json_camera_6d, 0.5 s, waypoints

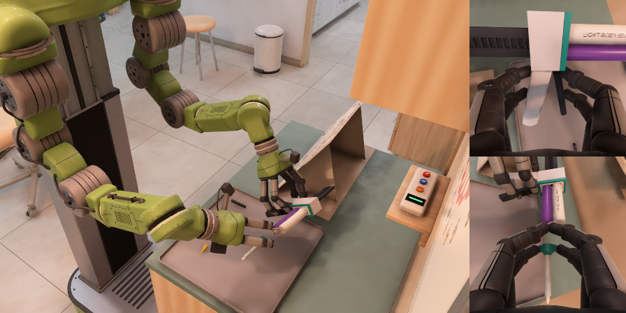R 63 172 876, 75 23 63, 65 -2 -76, 0, tips 19 -5 146, 18 9 146, -18 20 146, -18 -21 146. L 140 126 1001, 37 92 11, -72 36 -60, 34, tips 19 22 145, 18 -27 147, -18 -36 147, -18 31 145. Base. Camera 1597, 0 -79 -61
{"right": {"position": [0.063, 0.172, 0.876], "rotation": [0.159, -0.973, 0.167, 0.647, -0.025, -0.762], "gripper": 0.000, "thumb": [0.019, -0.005, 0.146], "index": [0.018, 0.009, 0.146], "middle": [-0.018, 0.020, 0.146], "ring": [-0.018, -0.021, 0.146]}, "left": {"position": [0.140, 0.126, 1.001], "rotation": [0.590, -0.136, -0.796, -0.720, 0.358, -0.595], "gripper": 0.034, "thumb": [0.019, 0.022, 0.145], "index": [0.018, -0.027, 0.147], "middle": [-0.018, -0.036, 0.147], "ring": [-0.018, 0.031, 0.145]}, "base": [0.000, 0.000, 0.000]}

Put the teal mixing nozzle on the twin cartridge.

{"right": {"position": [0.079, 0.161, 0.878], "rotation": [0.155, -0.969, 0.192, 0.626, -0.054, -0.778], "gripper": 0.000, "thumb": [0.019, -0.002, 0.144], "index": [0.018, 0.004, 0.145], "middle": [-0.018, 0.015, 0.145], "ring": [-0.018, -0.016, 0.145]}, "left": {"position": [0.140, 0.125, 1.000], "rotation": [0.590, -0.138, -0.795, -0.720, 0.357, -0.596], "gripper": 0.019, "thumb": [0.019, -0.004, 0.132], "index": [0.017, 0.015, 0.127], "middle": [-0.019, 0.009, 0.129], "ring": [-0.019, -0.008, 0.129]}, "base": [0.000, 0.000, 0.000]}
